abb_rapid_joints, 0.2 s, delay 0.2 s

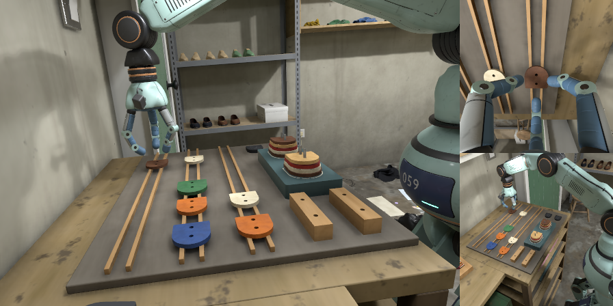R joints 12 51 54 2 67 18, 630 -143 65, -1 0 -100, 86 -51 0, 44, tips 0 -32 145, 25 14 144, -25 15 144. Torso joints 274. Base. Camera 525 537 229, -10 -96 -28, -99 12 -7
MoveAbsJ [12.4,51.3,54.4,1.6,66.8,17.5], vmax, fine, tool0;
g_MoveTo 44.1;
Set_thumb [0.0,-31.9,144.9];
Set_index [25.3,14.3,144.4];
Set_middle [-25.2,14.5,144.3];
Set_torso [274.1];
Set_base [0.0,0.0,0.0];

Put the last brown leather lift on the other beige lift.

MoveAbsJ [12.3,53.5,55.8,1.6,63.1,17.6], vmax, fine, tool0;
g_MoveTo 59.5;
Set_thumb [0.0,-38.0,146.3];
Set_index [32.5,19.2,146.9];
Set_middle [-32.7,18.4,146.8];
Set_base [0.0,0.1,0.0];
